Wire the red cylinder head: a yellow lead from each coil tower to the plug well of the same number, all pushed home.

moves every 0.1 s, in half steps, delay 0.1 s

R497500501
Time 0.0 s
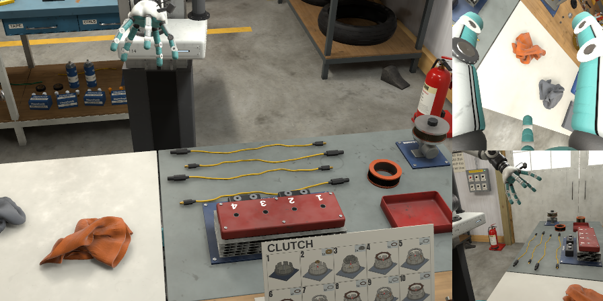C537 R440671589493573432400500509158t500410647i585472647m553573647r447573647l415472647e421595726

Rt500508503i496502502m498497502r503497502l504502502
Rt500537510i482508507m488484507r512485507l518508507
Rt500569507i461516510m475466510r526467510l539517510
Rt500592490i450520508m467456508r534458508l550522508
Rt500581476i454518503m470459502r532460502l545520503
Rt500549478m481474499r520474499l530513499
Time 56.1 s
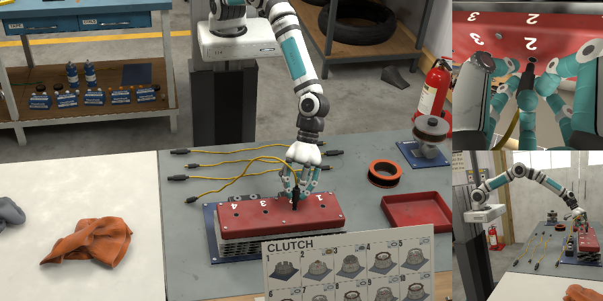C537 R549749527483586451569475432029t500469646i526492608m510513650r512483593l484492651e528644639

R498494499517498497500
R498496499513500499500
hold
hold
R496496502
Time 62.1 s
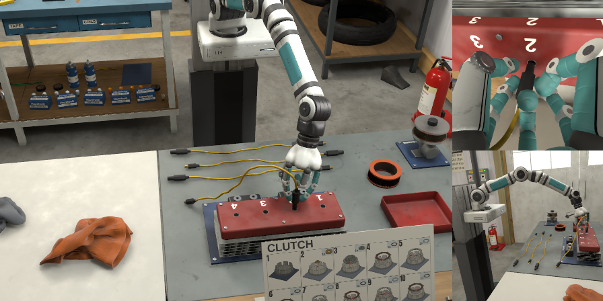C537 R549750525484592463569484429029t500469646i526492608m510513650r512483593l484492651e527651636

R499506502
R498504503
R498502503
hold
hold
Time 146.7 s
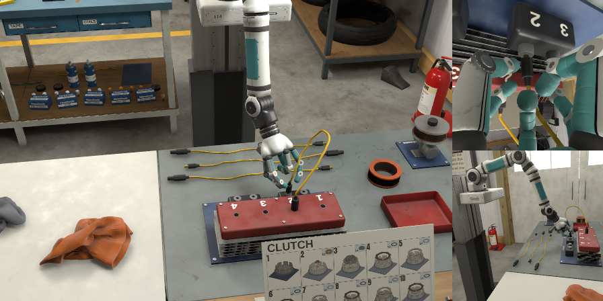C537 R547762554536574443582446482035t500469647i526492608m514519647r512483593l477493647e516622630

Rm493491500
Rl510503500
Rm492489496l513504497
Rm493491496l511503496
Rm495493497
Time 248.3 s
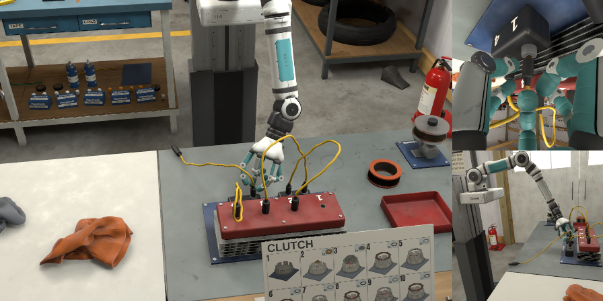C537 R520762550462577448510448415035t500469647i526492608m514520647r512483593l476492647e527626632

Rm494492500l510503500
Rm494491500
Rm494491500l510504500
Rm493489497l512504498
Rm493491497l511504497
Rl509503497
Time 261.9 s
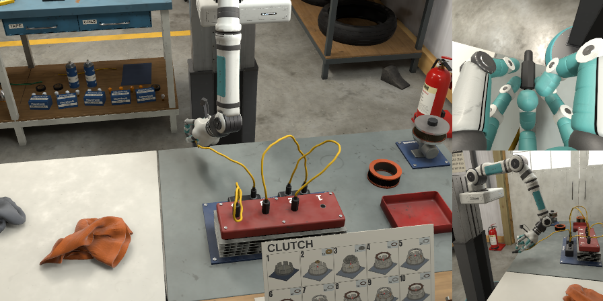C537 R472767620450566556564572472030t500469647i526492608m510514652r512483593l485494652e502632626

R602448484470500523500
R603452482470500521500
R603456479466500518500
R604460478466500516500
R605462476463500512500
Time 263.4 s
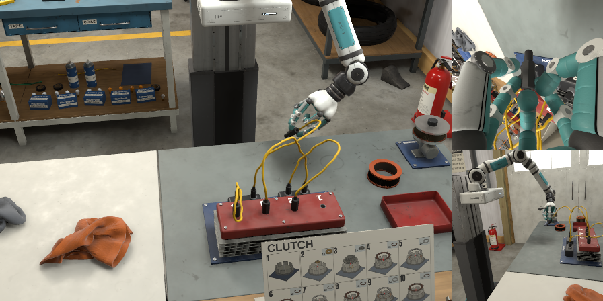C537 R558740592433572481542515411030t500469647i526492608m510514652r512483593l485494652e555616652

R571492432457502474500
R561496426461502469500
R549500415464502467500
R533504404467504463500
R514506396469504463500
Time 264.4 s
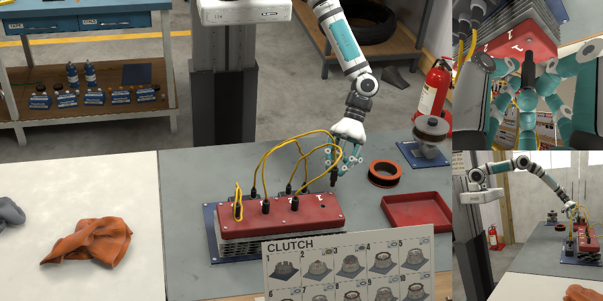C537 R578741542468575443523447418030t500469647i526492608m510514652r512483593l485494652e550631643

R471502454
R483500479
hold
hold
hold
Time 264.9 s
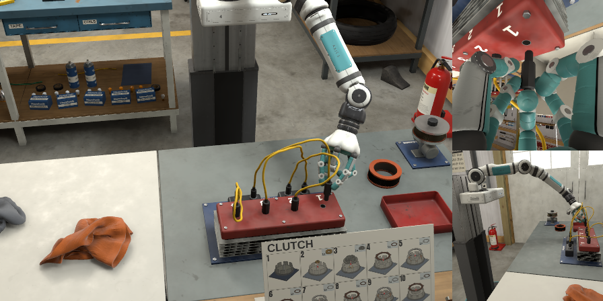C537 R572742531468575442523447418030t500469647i526492608m510514652r512483593l485494652e546638639

hold
R494498501
hold
hold
R496496502
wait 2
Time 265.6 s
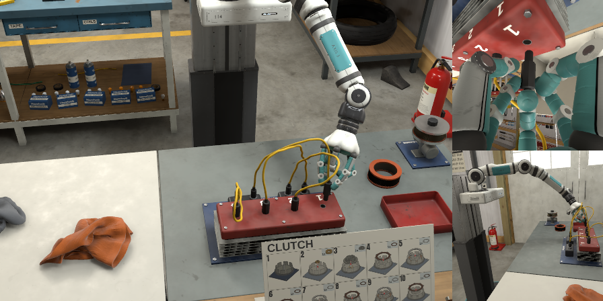C537 R572742531468575442523447418030t500469647i526492608m510514652r512483593l485494652e546638639

R492504497508494498500
R489510495517490497500
R487510494518490498500
R493508496514492497500
R496504499
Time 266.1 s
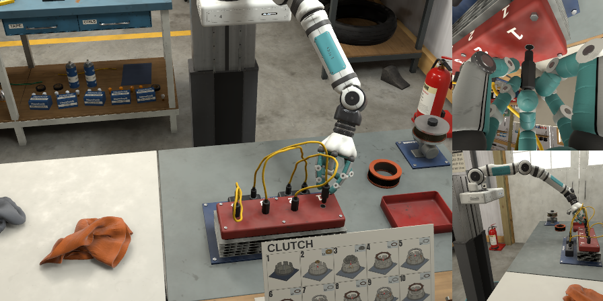C537 R571745530473581449528455415030t500469647i526492608m510514652r512483593l485494652e544639637

R496500502503498499500
hold
hold
R497504498
R496508495
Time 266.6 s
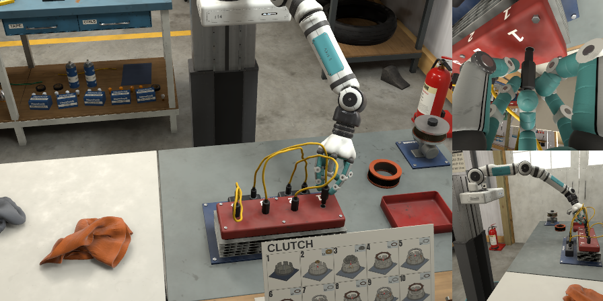C537 R571745529474583450529457414030t500469647i526492608m510514652r512483593l485494652e543640637

R495510497
R496508499
R496506502
R498504503
R498502503
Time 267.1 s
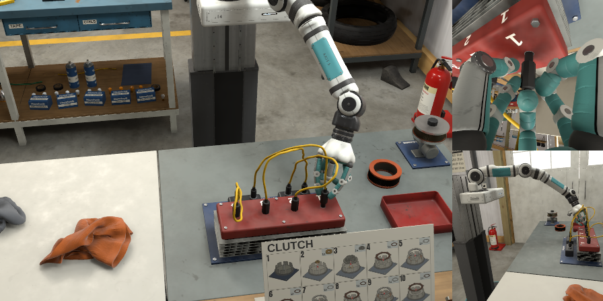C537 R570748528474583450528457414030t500469647i526492608m510514652r512483593l485494652e543644636

hold
hold
R498502503
R498506506
R498508506
R498510506
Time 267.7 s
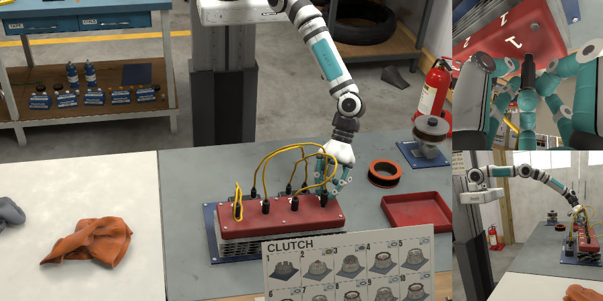C537 R570749529474583450529457414030t500469647i526492608m510515652r512483593l485495652e543645636

R497512505
R497512505
R495512504
R493512503
R494506501
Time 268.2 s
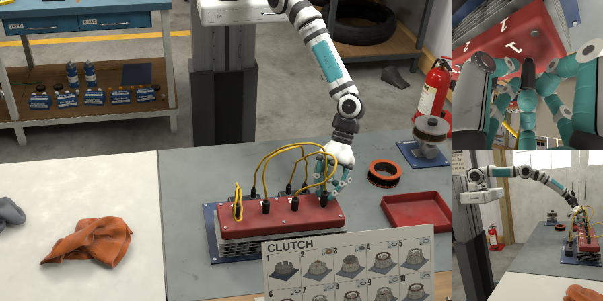C537 R571751529474582450529457414031t500469647i526492608m509516652r512483593l484495652e543646636

hold
hold
Rm510506501l490495501
Rm511505500
Rm513504500l490494501
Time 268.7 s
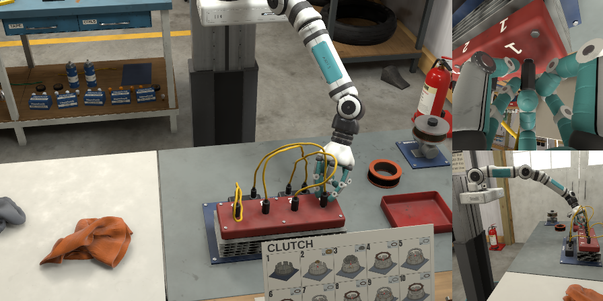C537 R570752529474582450529457414032t500469647i526492608m511517652r512483593l482495652e543647636

Rm508507500l490496500
Rm503507499l490497499
Rm498504498l494499498
Rm495500497l500501497
Rm495496496l506503496
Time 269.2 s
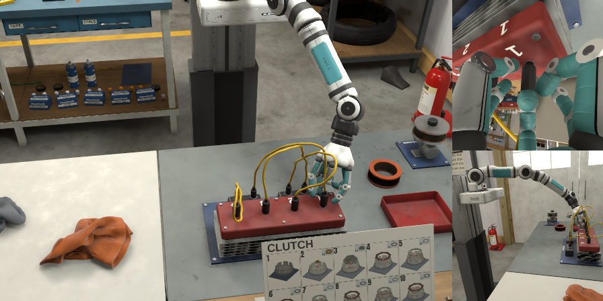C537 R570752529474583450529457414039t500469647i526492608m520524651r512483593l469489652e543647636

Rm496496496l508503495
hold
Rl503501498
hold
R496494502497500501500
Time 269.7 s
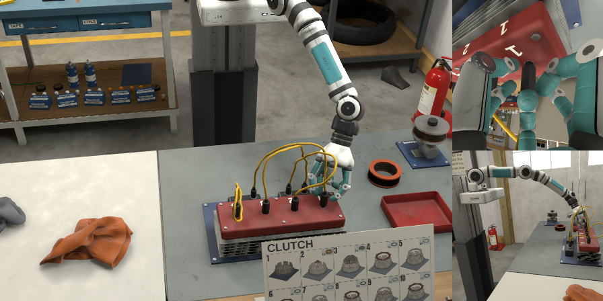C537 R570752529474583450529457414035t500469647i526492608m515520646r512483593l477492647e543647636

R494478498487502501500
R494464494478502500500
R497472498484500499500
hold
hold
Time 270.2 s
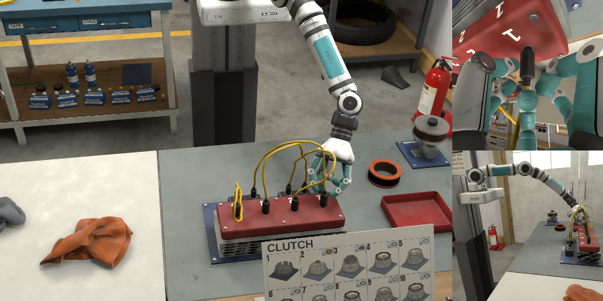C537 R570747528474577442528448419035t500469647i526492608m515520646r512483593l477492647e544641637

hold
Rm495493500l508503500
Rm493491500l510503500
Rl510503500
Rm493491499l511504498
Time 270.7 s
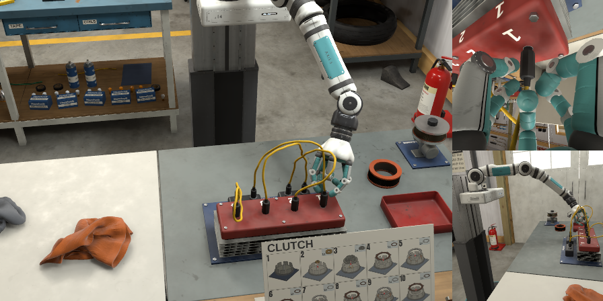C537 R570747528474577442528448419030t500469647i526492608m511514647r512483593l483494647e544641637

Rm493490497l512504497
Rl509503497
Rm494492496l512504495
Rm490488492l515506492
Rm488485489l516506491
Rm486485487l518508489
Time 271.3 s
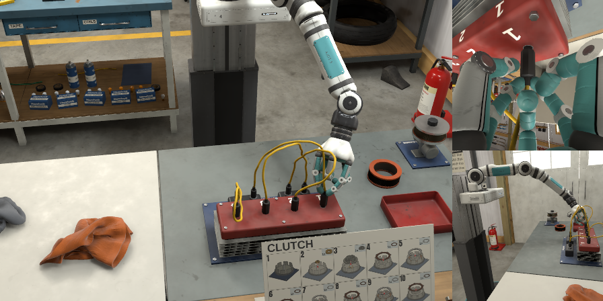C537 R570747528473577441528448419025t500469647i526492608m507508647r512483593l491496647e544641637

Rm484484485l519509486
Rm483485485l519511485
R498502503
R497516508
R497530512500500500500
R497542515
R496552514m498491495l510500495
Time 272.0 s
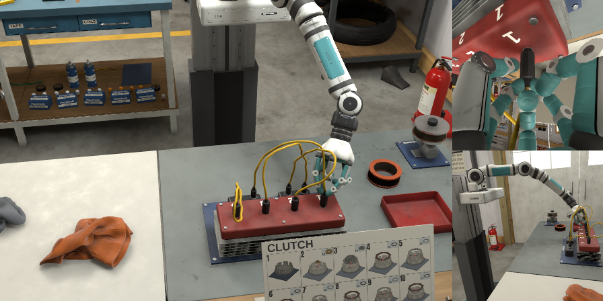C537 R570748528473576441528447420026t500469647i526492608m504510647r512483593l488499647e544642637

R493562517m499482491l516497493
R493560517m500478490
R492560516
hold
hold
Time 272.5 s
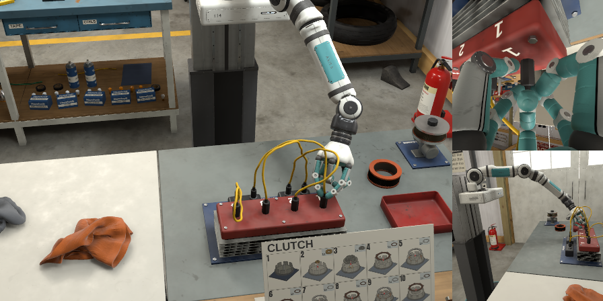C537 R571752530473574439528445421031t500469647i526492608m499518647r512483593l483507647e545646637

hold
R489534505
R489514498
R490498493
R491486492
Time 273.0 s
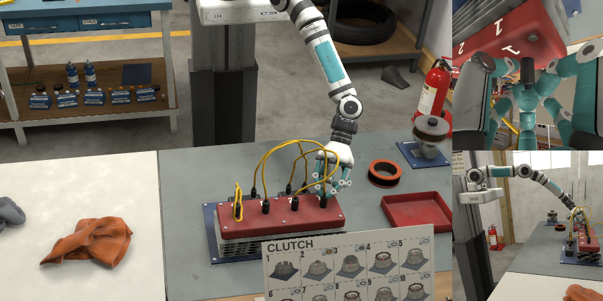C537 R571752529473574439528445421030t500469647i526492608m500517647r512483593l484505647e545645637

R494490498m497482491l515499493
Rm494486491l512504494
R498498506l510507494
R498498506m494487491l511506493
Rm503502499l495498500
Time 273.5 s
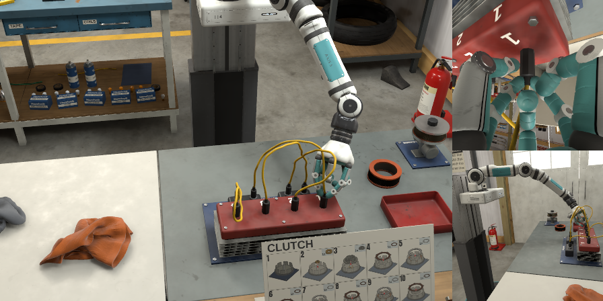C537 R570749527473576441528448419025t500469647i526492608m508506647r512483593l491495647e544643637

Rm506509501l490496501
Rl490496501
Rm505509500l490497500
Rm505509500l491499500
Rm502506499l495500499
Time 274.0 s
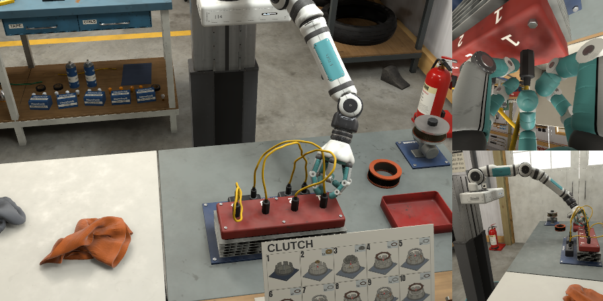C537 R570749528473577441528448419032t500469647i526492608m513515647r512483593l481491647e544643637

Rm501504500l497501500
hold
Rm499500500
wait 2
R506496523
R518492548
R529482572
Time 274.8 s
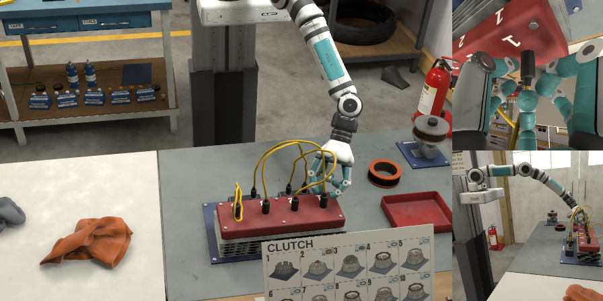C537 R570749529473577441528448419035t500469647i526492608m514520646r512483593l477492647e544641637

R536474586
R538464588
R535456585
R532444579
R529434572
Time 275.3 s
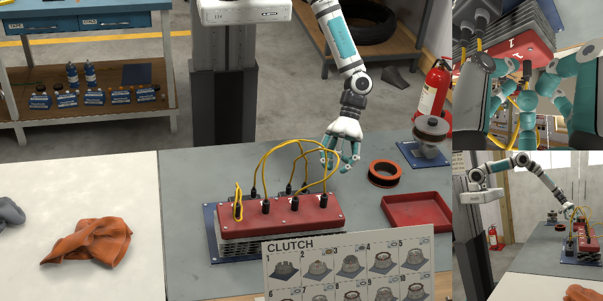C537 R579743548474576441528448420035t500469647i526492608m514520646r512483593l477492647e551623646

R523430559
R518432545
R512442532
R507458522
R501478510
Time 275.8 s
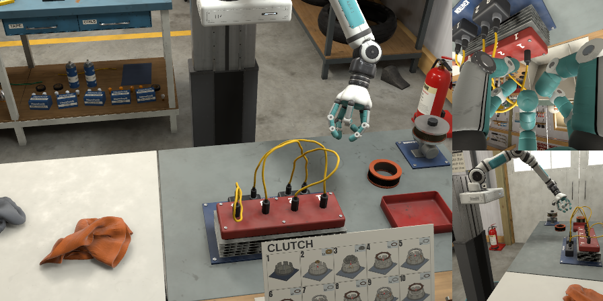C537 R587725565474576441528448420035t500469647i526492608m514520646r512483593l477492647e552606656

R498490503
hold
hold
hold
hold
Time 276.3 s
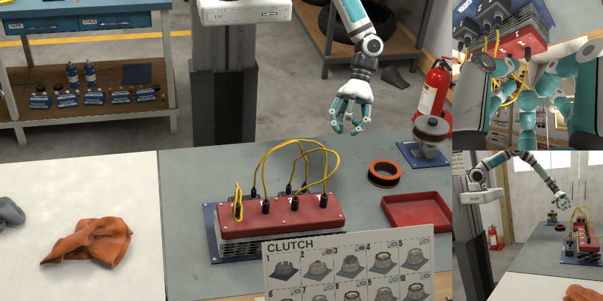C537 R587722566473577442528448419035t500469647i526492608m514520646r512483593l477492647e552604657

hold
hold
hold
hold
hold
